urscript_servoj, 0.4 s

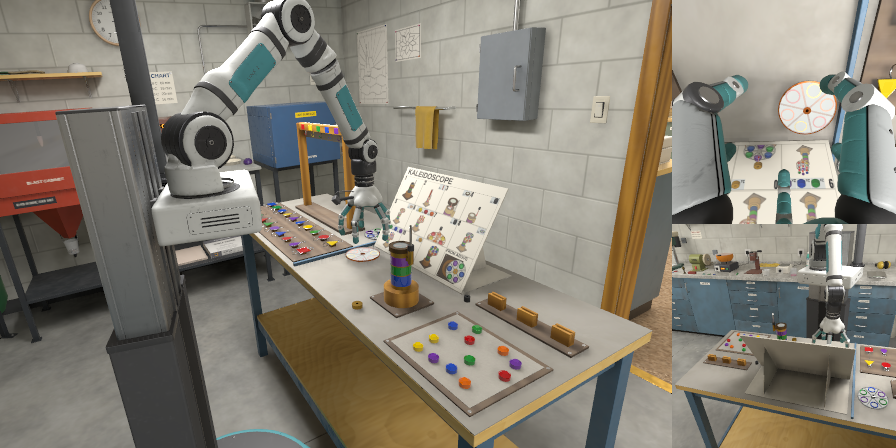R joints -28 42 109 0 30 -19, 502 232 103, -1 -1 -100, 69 73 -1, 133, tips 0 -75 147, 71 -23 147, 44 61 147, -44 60 146, -71 -23 147. Torso joints 806. Base. Camera 121 -896 535, 23 92 -32, 96 -26 -6
servoj([-0.4832, 0.7246, 1.8942, -0.0034, 0.5281, -0.3254])
rq_move(40)
set_thumb([0.000, -0.075, 0.147])
set_index([0.071, -0.023, 0.147])
set_middle([0.044, 0.061, 0.147])
set_ring([-0.044, 0.060, 0.146])
set_little([-0.071, -0.023, 0.147])
set_torso([0.806])
set_base([0.000, 0.000, 0.0000])

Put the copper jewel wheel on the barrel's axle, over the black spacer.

servoj([-0.5550, 0.8414, 1.7859, 0.0050, 0.5117, 0.0605])
rq_move(39)
set_middle([0.044, 0.060, 0.147])
set_ring([-0.043, 0.060, 0.147])
set_little([-0.072, -0.023, 0.146])
